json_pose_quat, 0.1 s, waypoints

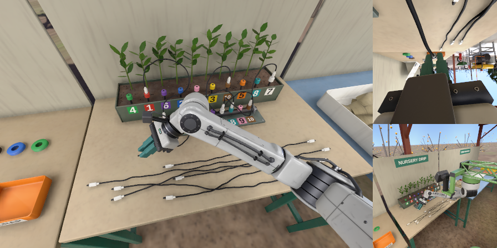R 799 259 88, -5 74 -67, -98 -17 -11, 11. Base. Head -12 50. Camera 518 179 536, 63 -13 -77, -21 -98 0
{"arm": {"position": [0.799, 0.259, 0.088], "rotation": [0.298, -0.716, 0.569, 0.274], "gripper": 0.011}, "base": [0.000, 0.000, 0.000], "head": [-0.209, 0.872]}

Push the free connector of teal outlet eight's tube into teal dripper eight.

{"arm": {"position": [0.801, 0.217, 0.125], "rotation": [0.279, -0.767, 0.531, 0.227], "gripper": 0.000}, "base": [0.000, 0.000, 0.001], "head": [-0.205, 0.871]}
